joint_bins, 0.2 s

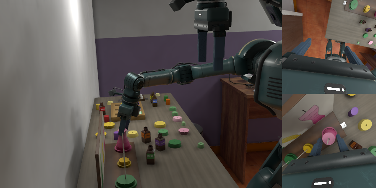R joints 74 30 -72 75 61 -88 -118, 605 -204 96, 25 -10 -96, -34 -94 1, 47. L joints 144 42 -108 91 -51 109 -131, 395 223 435, 0 0 -100, 0 -100 0, 110. Torso joints 367. Base. Camera 612 898 554, -7 -96 -27, -100 9 -4

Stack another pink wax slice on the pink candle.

131 136 124 145 135 125 137 108 128 128 128 128 128 128 128 255 128 128 128 128
